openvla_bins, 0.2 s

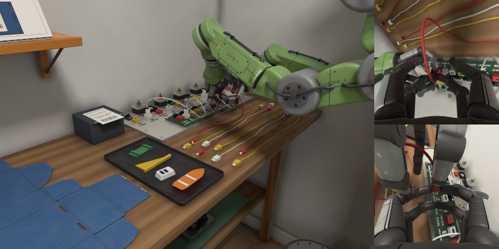R 115 -102 1038, -81 58 -2, -54 -73 42, 11, tips 18 -13 130, 18 13 130, -18 5 130, -18 -7 130. L 124 -111 992, 25 55 80, -81 57 -14, 48, tips 19 32 146, 18 -33 147, -18 -9 143, -18 7 143. Base. Camera 416, 1 -91 -41

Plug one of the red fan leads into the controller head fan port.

128 128 128 128 128 128 23 128 124 129 129 133 130 128 133 130 128 123 130 128 128 128 128 128 128 98 128 128 128 128 128 128 128 128 128 128 128 128 128 128 128
